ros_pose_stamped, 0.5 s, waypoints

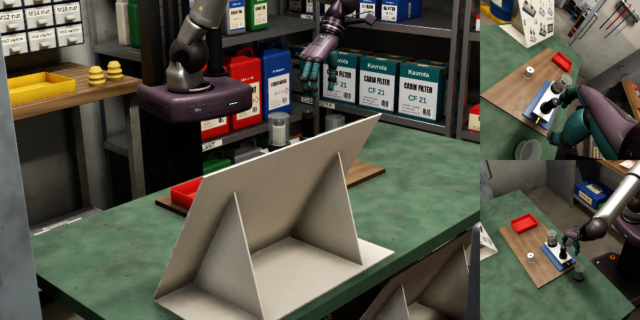R 525 131 178, 1 1 -100, 23 -97 -1, 57, tips 15 11 124, 24 83 125, 6 83 125, -10 40 66, -21 39 60. Base. Camera 1927 -962 629, -81 49 -34, 53 85 -3
pose: {position: {x: 0.5254, y: 0.1312, z: 0.1783}, orientation: {x: -0.993, y: -0.115, z: -0.005, w: 0.004}}
gripper: {position: 0.0575}
thumb: {thumb_x: 0.0153, thumb_y: 0.0105, thumb_z: 0.1243}
index: {index_x: 0.0240, index_y: 0.0830, index_z: 0.1254}
middle: {middle_x: 0.0065, middle_y: 0.0830, middle_z: 0.1255}
ring: {ring_x: -0.0098, ring_y: 0.0400, ring_z: 0.0657}
little: {little_x: -0.0213, little_y: 0.0387, little_z: 0.0596}
base: {forward: 0.0000, left: 0.0000, turn_left: 0.000}

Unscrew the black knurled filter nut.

pose: {position: {x: 0.5416, y: 0.0757, z: 0.1708}, orientation: {x: -0.929, y: 0.370, z: 0.002, w: 0.001}}
thumb: {thumb_x: 0.0153, thumb_y: 0.0107, thumb_z: 0.1243}
index: {index_x: 0.0240, index_y: 0.0832, index_z: 0.1254}
middle: {middle_x: 0.0064, middle_y: 0.0834, middle_z: 0.1255}
little: {little_x: -0.0207, little_y: 0.0388, little_z: 0.0590}
base: {forward: 0.0000, left: 0.0001, turn_left: 0.000}
